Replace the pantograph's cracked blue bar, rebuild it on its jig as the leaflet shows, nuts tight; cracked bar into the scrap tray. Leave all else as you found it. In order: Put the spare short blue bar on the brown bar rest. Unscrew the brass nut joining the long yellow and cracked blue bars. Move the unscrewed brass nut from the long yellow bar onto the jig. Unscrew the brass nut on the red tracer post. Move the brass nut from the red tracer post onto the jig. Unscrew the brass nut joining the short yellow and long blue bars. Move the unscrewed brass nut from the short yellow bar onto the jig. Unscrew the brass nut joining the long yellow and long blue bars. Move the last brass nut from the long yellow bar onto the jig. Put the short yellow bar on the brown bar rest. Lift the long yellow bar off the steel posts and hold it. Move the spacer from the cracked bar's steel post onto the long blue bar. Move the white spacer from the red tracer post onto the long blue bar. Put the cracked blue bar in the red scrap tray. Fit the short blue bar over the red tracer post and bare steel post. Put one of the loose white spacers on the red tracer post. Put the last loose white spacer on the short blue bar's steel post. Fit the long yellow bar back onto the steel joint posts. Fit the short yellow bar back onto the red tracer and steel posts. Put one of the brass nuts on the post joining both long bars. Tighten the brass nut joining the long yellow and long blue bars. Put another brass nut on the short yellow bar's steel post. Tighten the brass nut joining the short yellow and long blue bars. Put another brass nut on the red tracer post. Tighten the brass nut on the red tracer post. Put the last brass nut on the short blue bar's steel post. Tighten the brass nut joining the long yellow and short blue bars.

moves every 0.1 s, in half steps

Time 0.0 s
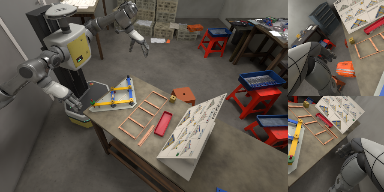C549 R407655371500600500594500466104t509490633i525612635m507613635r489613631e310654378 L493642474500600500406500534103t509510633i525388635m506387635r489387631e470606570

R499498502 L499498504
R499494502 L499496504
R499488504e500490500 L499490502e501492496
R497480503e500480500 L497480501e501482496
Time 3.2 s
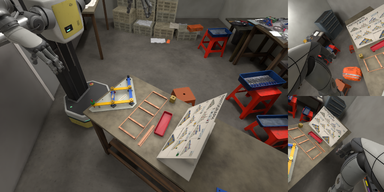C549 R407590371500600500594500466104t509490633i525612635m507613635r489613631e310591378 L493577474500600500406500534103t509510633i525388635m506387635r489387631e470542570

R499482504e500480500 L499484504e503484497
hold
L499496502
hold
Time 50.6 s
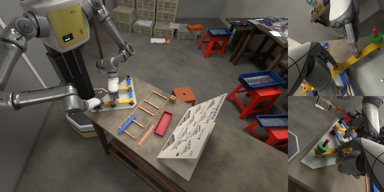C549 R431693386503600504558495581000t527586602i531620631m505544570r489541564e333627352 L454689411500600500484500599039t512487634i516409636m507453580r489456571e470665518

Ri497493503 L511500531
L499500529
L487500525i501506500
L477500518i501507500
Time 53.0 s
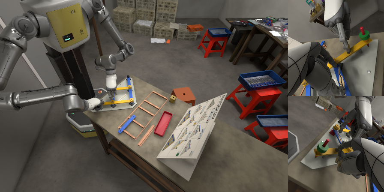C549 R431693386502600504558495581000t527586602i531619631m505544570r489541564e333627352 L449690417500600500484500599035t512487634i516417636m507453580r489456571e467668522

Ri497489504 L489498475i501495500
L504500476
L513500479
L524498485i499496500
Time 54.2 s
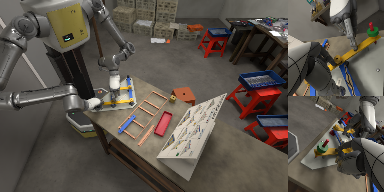C549 R431693386503600504558495581000t527586602i531619631m505544570r489541564e333627352 L455690417500600500483500599039t512487634i514409635m507453580r489456571e470666524

L470500509
L467500497i502502500
L471500486i502499501
L480500478i501497501
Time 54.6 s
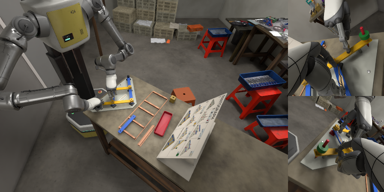C549 R431693386503600504558495581000t527586602i531619631m505544570r489541564e333627352 L449690417500600500483500599035t512487634i516417635m507453580r489456571e467668522

Ri498489503 L489498475i501495501
L504498476i500495500
L514500477i500495500
L525500477i499495500
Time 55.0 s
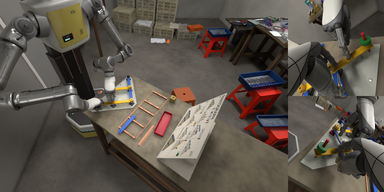C549 R431693386503600504558495581000t527586602i531619630m505544570r489541564e333627352 L448690412500600500484500599037t512487634i518413636m507453580r489456571e466667517

L530498481
Ri497488504 L523500489i498497499
Li499500500
Ri497487504 Li500502500
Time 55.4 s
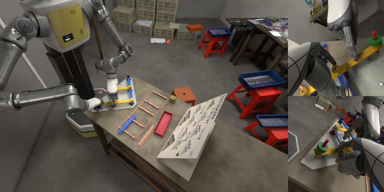C549 R431693386502600504558495581000t527586602i531619631m505544570r489541564e333627352 L453690409500600500484500599039t512487634i516409635m507453580r489456571e468666515

Ri497488504
L503498505
L511500516
L518500527
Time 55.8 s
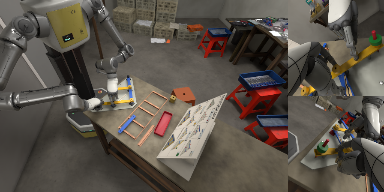C549 R431693386503600504558495581000t527586602i531619631m505544570r489541564e333627352 L453690410500600500484500599038t512487634i516411636m507453580r489456571e468666517

Ri497487505 L517500531
L511500531e512498527
L499500529i500505500e507500523
Ri497489504 L485500525i500506500
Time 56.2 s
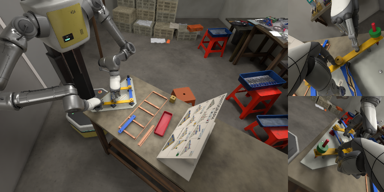C549 R431693386503600504558495581000t527586602i531618632m505544570r489541564e333627352 L456690416500600500484500599039t512487634i516408635m507453580r489456571e470666523

L475500517
L470500509i502504500
L469500498
Ri497489503 L471500486i502498500
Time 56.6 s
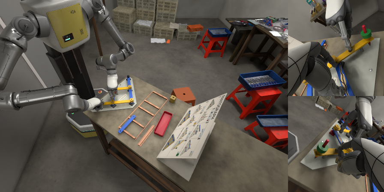C549 R431693386503600504558495581000t527586602i531618632m505544570r489541564e333627352 L450690418500600500483500599036t512487634i516416635m507453580r489456571e468668524

L480500478i501496500
L489498475i500495500
Ri497489503 L504498476i500495500
L514498477i499496500
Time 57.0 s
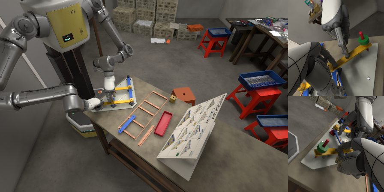C549 R431693386503600504558495581000t527586602i531619631m505544570r489541564e333627352 L448690413500600500484500599037t512487634i517414635m507453580r489456571e466668518

Ri497489503 L524500485i499496500
Ri497488503 L529500495i498496500
L533500507i498498500
L530500517i498502500
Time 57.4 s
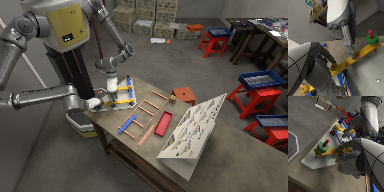C549 R431693386503600504558495581000t527586602i531619631m505544570r489541564e333627352 L453690411500600500484500599040t512487634i516407635m507453580r489456571e469666518

L521500524
Ri497487504 L512500527i500505500
L497500527i500505500
L487500525i501506500
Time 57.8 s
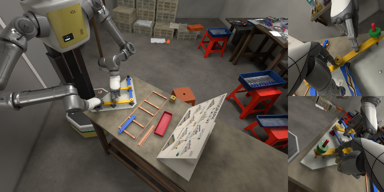C549 R431693386503600504558495581000t527586602i531619631m505544570r489541564e333627352 L456690416500600500484500599039t512487634i515409635m507453580r489456571e470666523

L477500518i501505500
L472500509
L470500496
L473500487i501497501
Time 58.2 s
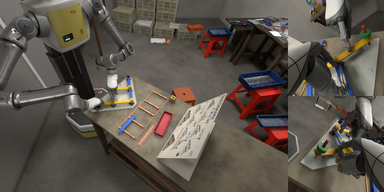C549 R431693386503600504558495581000t527586602i531618631m505544570r489541564e333627352 L451690418500600500484500599036t512487634i516416635m507453580r489456571e467668523

L482500479
L489500475i501494501
L504498476i500495500
L513498479
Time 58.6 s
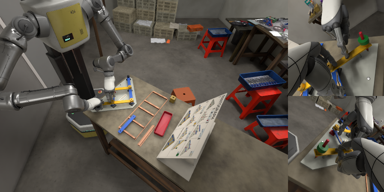C549 R431693386503600504558495581000t527586602i531619631m505544570r489541564e333627352 L448690413500600500484500599038t512487634i517411636m507453580r489456571e466668518

L523500487i499499499
L529500495
Ri498487505 L532500506
L527498515i499504500
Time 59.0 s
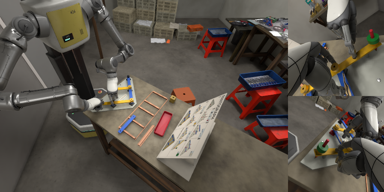C549 R431693386503600504558495581000t527586602i531619631m505544570r489541564e333627352 L452690411500600500484500599040t512487634i516408635m507453580r489456571e468666518

L518498523i500505500e516494522
L510500527i500506500
Ri497489504 L497500527
Ri497489503 L487498525i501503500
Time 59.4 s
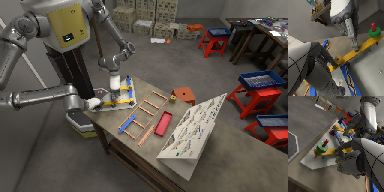C549 R431693386503600504558495581000t527586602i531618632m505544570r489541564e333627352 L456690416500600500484500599038t512487634i515412635m507453580r489456571e470666523

Ri497489503 L477500518
L470500507
L470500496
Ri497488503 L475500487i501497501
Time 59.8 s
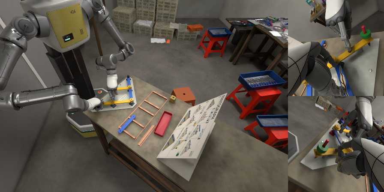C549 R431693386503600504558495581000t527586602i531618631m505544570r489541564e333627352 L451689418500600500484500599036t512487634i516416635m507453580r489456571e468668523

L481500481i501495501
L491500476i500494501
L504500476i500495500
L514498477
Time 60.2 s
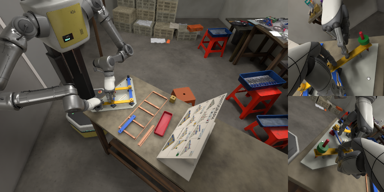C549 R431693386503600504558495581000t527586602i531619631m505544570r489541564e333627352 L448690413500600500484500599038t512487634i517411636m507453580r489456571e466668518

L524498479i499498499
L530500481i499500499
L520500490
L508498496i500502500
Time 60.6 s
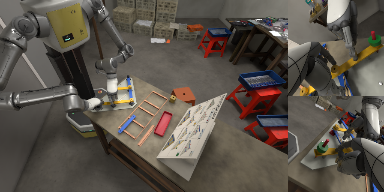C549 R431693386503600504558495581000t527586602i531619631m505544570r489541564e333627352 L452690409500600500484500599039t512487634i516410635m507453580r489456571e468666515

hold
hold
L502498494t500501500i500502500
Ri497487504 L503498486t501498500i500505500
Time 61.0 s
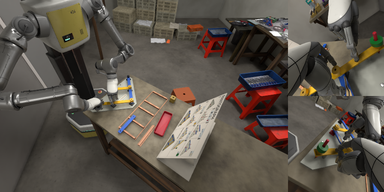C549 R431693386503600504558495581000t527586602i531619631m505544570r489541564e333627352 L453689408500600500484500599038t512487634i517412635m507453580r489456571e468665515

L504496482
L503496484i500505500
L503498491t500498500i499505500
hold
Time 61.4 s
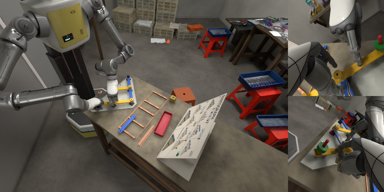C549 R431693386503600504558495581000t527586602i531619631m505544570r489541564e333627352 L453689405500600500484500599032t513484634i516419635m507453580r489456571e468664512

Lt500498500i500505500
Lt500497500i500505500
Ri497487505 Lt500497500i500505500
Lt501496500i500505500
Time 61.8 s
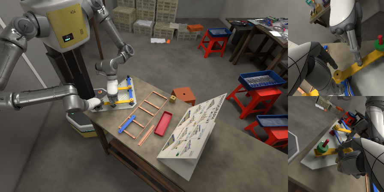C549 R431693386503600504558495581000t527586602i531619631m505544570r489541564e333627352 L453689405500600500484500599027t513482634i516424635m507453580r489456571e468664512

Lt501495500i500505500
Ri498489504 Lt501495500i500505500
Ri497487504 Lt501495500i500505500
Lt501495500i500505500
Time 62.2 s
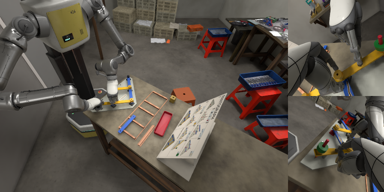C549 R431693386503600504558495581000t527586602i531619632m505544570r489541564e333627352 L453689405500600500484500599019t514476634i516428635m507453580r489456571e468664512

Ri497486504 Lt501495500i500505500
Lt501495500i500505500
Ri497487503 Lt501495500i500501500
Lt501495500
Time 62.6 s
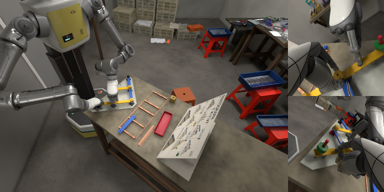C549 R431693386503600504558495581000t527586602i531618631m505544570r489541564e333627352 L453689405500600500484500599012t515470634i516432636m507453580r489456571e468664512

Ri497488503 Lt500499500i500503499
Lt500496499i501508498m500500499r500500499
Lt501492498i502513497m500500497r500500497
Ri497488503 Lt501489497i502513496m500500496
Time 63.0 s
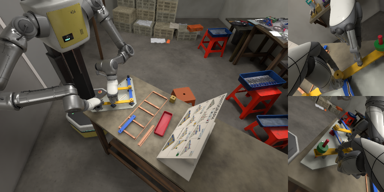C549 R431693386503600504558495581000t527586602i531619631m505544570r489541564e333627352 L453689405500600500484500599010t515470634i517434636m507453578r489456570e468664512

L499498502t501489497r500500497
L499494502t501488497i502513496m500500497r500500497
L499490502t501488497m500500497r500500497
Ri497487504 Lt501489497m500500497r500500497
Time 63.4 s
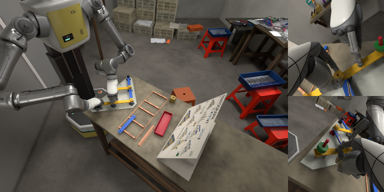C549 R431693386503600504558495581000t527586602i531619630m505544570r489541564e333627352 L453688405500600500484500599009t515470634i517434635m507453574r489456566e468664511

Lt501488497m500500497r500499497
Lt501488497i502512497m500500497r500499497
hold
Ri497486504 L501496503t501488497m500500497r500499497
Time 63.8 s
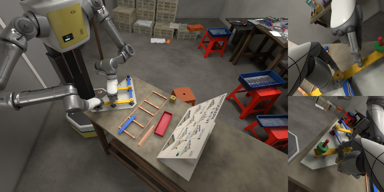C549 R431693386503600504558495581000t527586602i531619630m505544570r489541564e333627352 L453688405500600500484500599010t515470634i517434636m507453571r489455563e468664511

Ri497486505 L501482503
L504470506
L521468526t501488497m500499498r500499499
Ri497487504 L543472553
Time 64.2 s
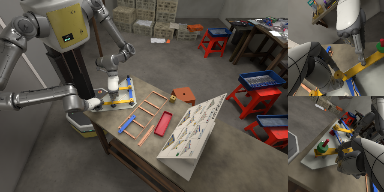C549 R431693386503600504558495581000t527586602i531619631m505544570r489541564e333627352 L456682408500600500484500599010t515470634i518435636m507452568r489454560e471663512

L560484571
L569494582
L570498585
L571500583e532478593
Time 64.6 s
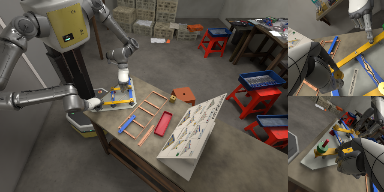C549 R431693386503600504558495581000t527586602i531618631m505544570r489541564e333627352 L471681425500600500484500599010t515470634i518435636m507452568r489454560e478661530

L571500583e530474592
L571500583
L571500583
L568504580
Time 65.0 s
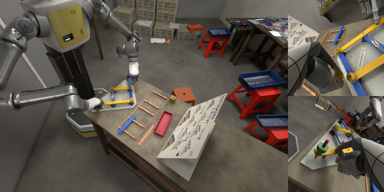C549 R431693386503600504558495581000t527586602i531618631m505544570r489541564e333627352 L485681441500600500484500599010t515470634i518435636m507452568r489454560e483655550

L557530568
L542556550
L523574527
L508578509
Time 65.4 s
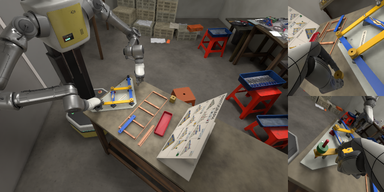C549 R431693386503600504558495581000t527586602i531618631m505544570r489541564e333627352 L494693452500600500484500599010t515470634i518435636m507452568r489454560e481654562

L497562501
L498538499
L498518499
Ri498488503
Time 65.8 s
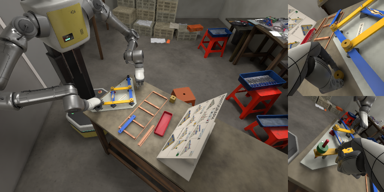C549 R431693386503600504558495581000t527586602i531618631m505544570r489541564e333627352 L494701452500600500484500599010t515470634i518435636m507452568r489454560e477657563

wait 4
Ri497488504
hold
hold
R496500499 L500500500t501494499i500506498
R496482499 Lt500501500i500501500
R497452501 Li500499500
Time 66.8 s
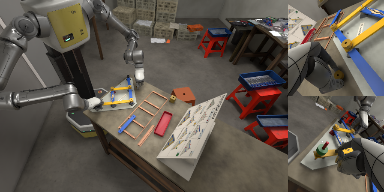C549 R431691386501600502558497581000t527586602i529612633m505544570r489541564e333626352 L494701451500600500484500599011t515471634i517435636m507452568r489454560e477658562

R500428506495506503500i499493502 L497496501
R500442519497518501500i502508498 L497484503t500499500i500498500
R502474532497528501500i502510497 L499466502t500501500i500499500
R504492539497534501500i502510497 L499438502t499504500i499495500m500500501r500500501
